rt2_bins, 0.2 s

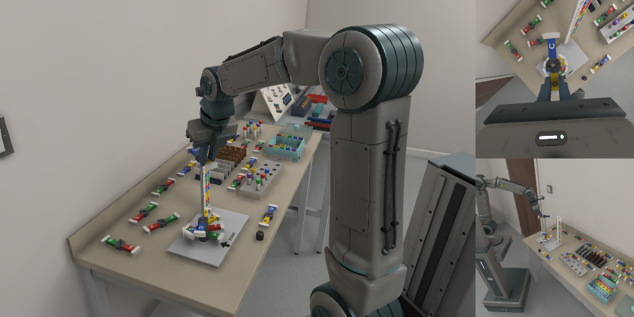R 145 -464 1091, 5 -33 -94, -99 -15 0, 14. Base. Camera 392 270 1491, -37 -81 -46, -92 40 2

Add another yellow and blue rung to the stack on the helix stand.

0 127 128 96 128 128 128 255 128 128 128
